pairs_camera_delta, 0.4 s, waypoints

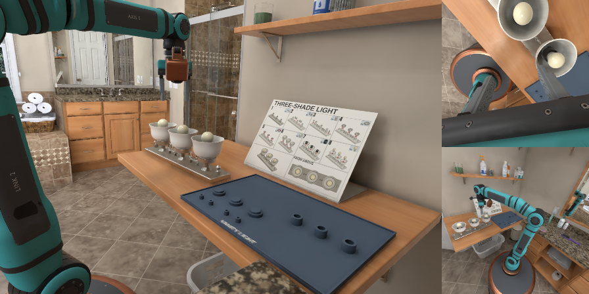R -159 -172 923, -4 97 26, 97 -3 25, 70. Base. Camera 1156, 5 -96 -26

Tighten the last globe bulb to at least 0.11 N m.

position x=-29 y=-11 z=+1 rotation rx=+0.1 ry=-0.2 rz=+0.4 | base forward=+0 left=+0 turn_left=+0.0
